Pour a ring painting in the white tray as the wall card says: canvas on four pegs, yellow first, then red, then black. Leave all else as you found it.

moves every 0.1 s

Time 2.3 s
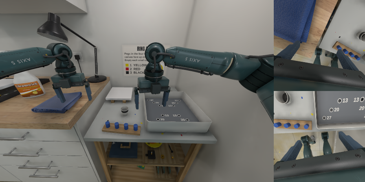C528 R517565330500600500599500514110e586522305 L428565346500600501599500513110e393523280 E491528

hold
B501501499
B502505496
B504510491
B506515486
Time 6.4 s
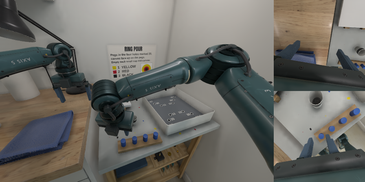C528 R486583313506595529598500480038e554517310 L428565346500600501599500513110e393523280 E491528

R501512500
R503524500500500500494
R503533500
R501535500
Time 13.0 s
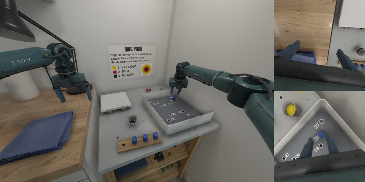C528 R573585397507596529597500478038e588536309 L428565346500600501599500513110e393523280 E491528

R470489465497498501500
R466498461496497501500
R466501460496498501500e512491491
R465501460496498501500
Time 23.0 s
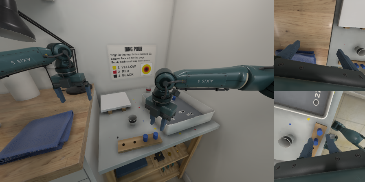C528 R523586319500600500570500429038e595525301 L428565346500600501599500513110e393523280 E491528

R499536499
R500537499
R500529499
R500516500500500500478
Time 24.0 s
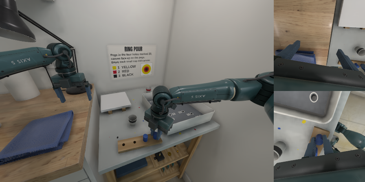C528 R523600319500600500570500429021e595532304 L428565346500600501599500513110e393523280 E491528

R500476500
R501463501
R507457505
R516459511
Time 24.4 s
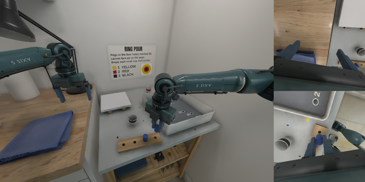C528 R524586320500600500570500429021e596526301 L428565346500600501599500513110e393523280 E491528

R528474518
R539489525
R544498529e523507484
R545500529500500499500
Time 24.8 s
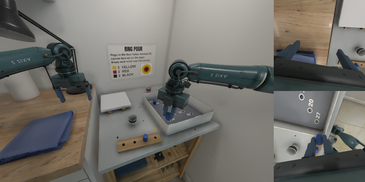C528 R540579330499600500571500429021e605527294 L428565346500600501599500513110e393523280 E491528

R544500528
R545501528
R545501529
R544500529
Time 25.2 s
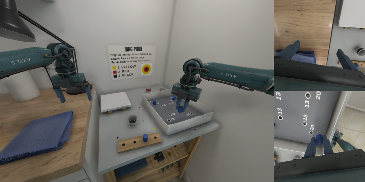C528 R560579341499600499571500429021e612531289 L428565346500600501599500513110e393523280 E491528

R543500528e505502495
R544500528e503501497
R543501528501500499500e500502501
R542506527e498502503
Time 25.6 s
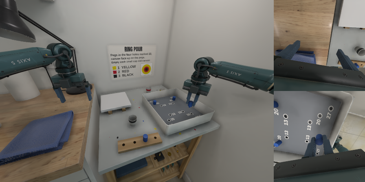C528 R579579353499600500571500429021e613533288 L428565346500600501599500513110e393523280 E491528

R532519520e499508504
R518531512e500511504
R508533506
R502527502
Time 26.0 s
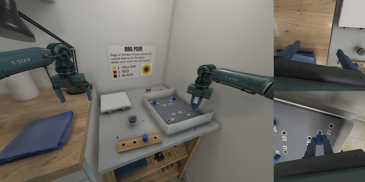C528 R589590359500600500571500429021e613537289 L428565346500600501599500513110e393523280 E491528

R500515500
R499504500
hold
R499500499
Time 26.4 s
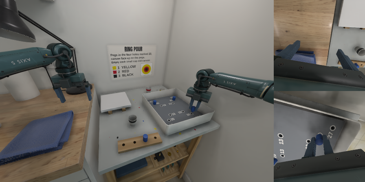C528 R589594359500600500570500429021e613538289 L428565346500600501599500513110e393523280 E491528

hold
R500500500
R500502500
R499504498
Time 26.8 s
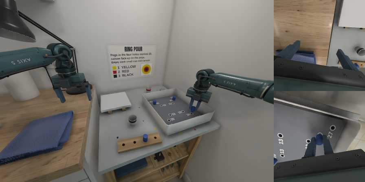C528 R589594359500600500571500429021e613538289 L428565346500600501599500513110e393523280 E491528

R499504497
R499504498
R500505499
R500505500
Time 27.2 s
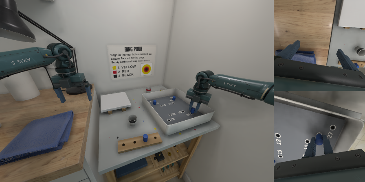C528 R588596358500600500570500429021e614539288 L428565346500600501599500513110e393523280 E491528

R500505500
R500505500
R500505500
R500505500
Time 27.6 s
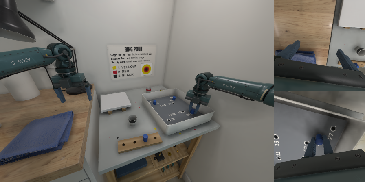C528 R588598358500600500570500429021e614540289 L428565346500600501599500513110e393523280 E491528

R500505500
R500504500
R500503500
hold
hold
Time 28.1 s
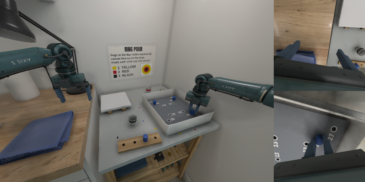C528 R588600358500600500570500429021e614540289 L428565346500600501599500513110e393523281 E491528

R500502500500500500517
R500501500
hold
R500497500
